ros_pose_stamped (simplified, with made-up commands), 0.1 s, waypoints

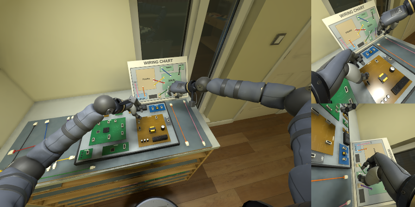R 662 -180 135, 43 0 -90, 42 89 20, 9, tips 15 29 124, 16 64 125, 6 43 73, -10 41 66, -21 39 59. L 530 26 148, -6 -41 -91, -98 21 -3, 16, tips 15 -25 124, 16 -68 125, 6 -43 74, -10 -40 66, -21 -39 59. Base. Camera 131 -9 624, 70 -8 -71, -11 -99 0
right_pose: {position: {x: 0.6622, y: -0.1796, z: 0.1354}, orientation: {x: 0.234, y: 0.947, z: 0.052, w: 0.213}}
right_gripper: {position: 0.0093}
right_thumb: {thumb_x: 0.0152, thumb_y: 0.0294, thumb_z: 0.1239}
right_index: {index_x: 0.0157, index_y: 0.0640, index_z: 0.1248}
right_middle: {middle_x: 0.0062, middle_y: 0.0434, middle_z: 0.0733}
right_ring: {ring_x: -0.0097, ring_y: 0.0405, ring_z: 0.0656}
right_little: {little_x: -0.0210, little_y: 0.0389, little_z: 0.0589}
left_pose: {position: {x: 0.5296, y: 0.0264, z: 0.1483}, orientation: {x: 0.612, y: -0.763, z: 0.142, w: 0.154}}
left_gripper: {position: 0.0160}
left_thumb: {thumb_x: 0.0152, thumb_y: -0.0245, thumb_z: 0.1242}
left_index: {index_x: 0.0157, index_y: -0.0676, index_z: 0.1251}
left_middle: {middle_x: 0.0062, middle_y: -0.0434, middle_z: 0.0737}
left_ring: {ring_x: -0.0098, ring_y: -0.0399, ring_z: 0.0659}
left_little: {little_x: -0.0213, little_y: -0.0389, little_z: 0.0595}
base: {forward: 0.0000, left: 0.0000, turn_left: 0.000}

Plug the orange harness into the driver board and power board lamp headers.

right_pose: {position: {x: 0.6651, y: -0.1802, z: 0.1258}, orientation: {x: 0.198, y: 0.949, z: 0.050, w: 0.239}}
right_gripper: {position: 0.0120}
right_thumb: {thumb_x: 0.0153, thumb_y: 0.0272, thumb_z: 0.1243}
right_index: {index_x: 0.0156, index_y: 0.0662, index_z: 0.1251}
right_middle: {middle_x: 0.0058, middle_y: 0.0435, middle_z: 0.0740}
right_ring: {ring_x: -0.0098, ring_y: 0.0408, ring_z: 0.0662}
right_little: {little_x: -0.0215, little_y: 0.0388, little_z: 0.0591}
left_pose: {position: {x: 0.5277, y: 0.0165, z: 0.1404}, orientation: {x: 0.608, y: -0.768, z: 0.139, w: 0.149}}
left_gripper: {position: 0.0169}
left_thumb: {thumb_x: 0.0151, thumb_y: -0.0244, thumb_z: 0.1236}
left_index: {index_x: 0.0156, index_y: -0.0692, index_z: 0.1250}
left_middle: {middle_x: 0.0061, middle_y: -0.0435, middle_z: 0.0732}
left_ring: {ring_x: -0.0099, ring_y: -0.0402, ring_z: 0.0649}
left_little: {little_x: -0.0214, little_y: -0.0390, little_z: 0.0597}
